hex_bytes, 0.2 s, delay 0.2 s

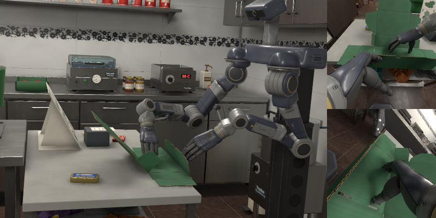R -25 530 1938, -2 100 -3, 23 -2 -97, 96, tips 15 -12 123, 21 105 124, 1 109 124, -13 107 122, -28 104 102. L 155 473 1870, -28 78 55, 84 -7 53, 96, tips 15 12 123, 24 -103 125, 4 -105 126, -13 -107 122, -28 -104 102. Base. Camera 544, 1 16 99, 100 -5 0

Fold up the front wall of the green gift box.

7FB8018038008008000008048158018008008008157F07FE8008008008008008007A77A18598B35EA98D0008008008007F37E57FB7FC7F27FA800800800800800800800800800
